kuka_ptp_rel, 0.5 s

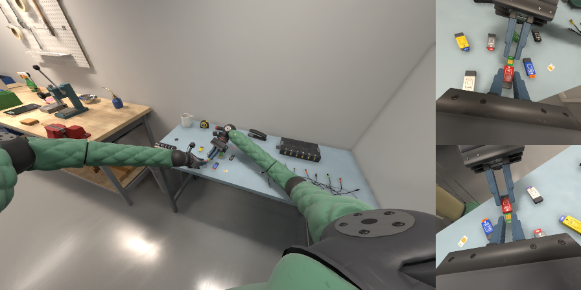R joints 32 36 -25 84 -83 98 -83, 774 -277 38, -25 76 -60, 95 32 0, 14. L joints 89 15 -121 96 -140 13 52, 756 -222 38, 26 -72 -64, -94 -33 0, 21. Torso joints 761. Camera 144 -40 681, 71 -32 -63, -41 -91 0

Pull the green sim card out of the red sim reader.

R: PTP_REL {A1 0.75, A2 0.56, A3 0.25, A4 -0.88, A5 0.63, A6 0.84, A7 -0.46}
R: GRIP(10.5)
L: PTP_REL {A1 -10.70, A2 2.69, A3 12.91, A4 3.80, A5 -12.02, A6 22.14, A7 11.15}
L: GRIP(0.4)
